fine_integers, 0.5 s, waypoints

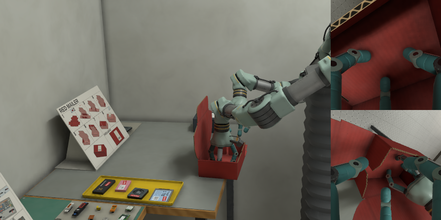R 454 -163 893, 1 58 -81, 9 81 58, 61, tips 0 -38 147, 33 20 147, -33 19 146. L 508 -6 799, 1 0 -100, 7 100 0, 56, tips 0 38 147, 27 -18 146, -32 -20 146. Base. Camera 335 1650 1520, 22 -93 -28, -97 -22 -5
45398,-16264,89331,-1431,-29671,-9543,6082,0,-3825,14713,3337,1957,14654,-3328,1895,14638,50836,-619,79931,1132,31318,-34,5570,0,3758,14664,2714,-1834,14596,-3160,-1966,14644,0,0,0

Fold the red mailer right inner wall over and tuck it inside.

43450,-26317,83858,-1113,-30233,-9213,6030,0,-3833,14716,3352,1966,14646,-3339,1912,14636,50671,-308,78927,1124,31393,1,5809,0,3772,14739,3226,-1888,14683,-3161,-1722,14624,10,-2,-1
